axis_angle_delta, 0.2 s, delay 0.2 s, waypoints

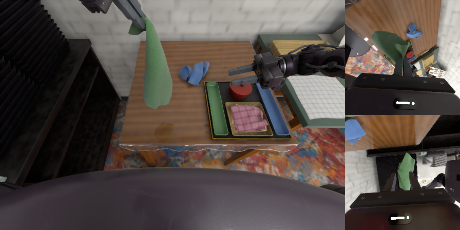R 462 -209 913, 0 95 -31, -100 0 0, 36. L 452 70 1095, 25 -42 -87, 79 -43 44, 3. Base. Head 0 60. Camera 121 -1 1251, 50 0 -87, 0 -100 0

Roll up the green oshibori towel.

right position: 0.0 -0.1 0.0; rotation: -0.36 -0.90 0.25 1.0
left position: 0.0 -0.4 0.0; rotation: 0.13 -0.32 -0.94 14.4; gripper: 0.3
base: 0.0 0.1 0.0
head: 0.6 -0.1
